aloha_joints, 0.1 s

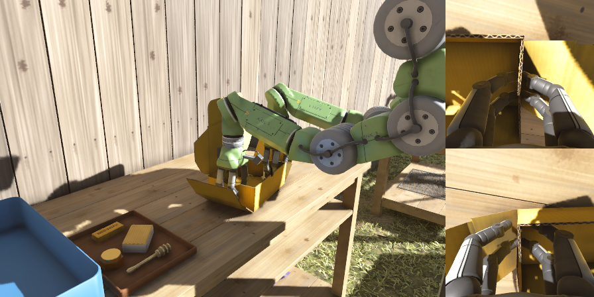R joints -13 -17 57 68 129 137 50, 460 -110 38, 0 1 -100, -2 100 1, 25, tips 18 -20 146, 18 22 148, -18 6 146, -18 -7 146. L joints -11 -13 63 55 48 -132 -31, 490 119 40, 0 0 -100, -1 100 0, 0, tips 18 6 145, 18 -8 143, -18 -7 143, -18 7 143. Torso joints 710. Base. Camera 30 887 480, 51 -80 -32, -84 -54 0
[-0.191, -0.235, 1.096, 0.960, 0.838, -2.296, -0.533, 0.00, 0.018, 0.006, 0.145, 0.018, -0.008, 0.143, -0.018, -0.007, 0.143, -0.018, 0.007, 0.143, -0.222, -0.302, 0.998, 1.187, 2.245, 2.394, 0.873, 0.20, 0.018, -0.020, 0.146, 0.018, 0.022, 0.148, -0.018, 0.006, 0.146, -0.018, -0.007, 0.146, 0.710, 0.000, 0.000, 0.000]

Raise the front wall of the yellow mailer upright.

[-0.191, -0.230, 1.094, 0.955, 0.840, -2.296, -0.533, 0.00, 0.018, -0.009, 0.138, 0.018, 0.004, 0.138, -0.018, 0.004, 0.138, -0.018, -0.004, 0.138, -0.221, -0.302, 0.995, 1.189, 2.247, 2.391, 0.874, 0.22, 0.018, -0.022, 0.146, 0.018, 0.022, 0.147, -0.018, 0.007, 0.146, -0.018, -0.007, 0.146, 0.710, 0.000, 0.000, 0.000]
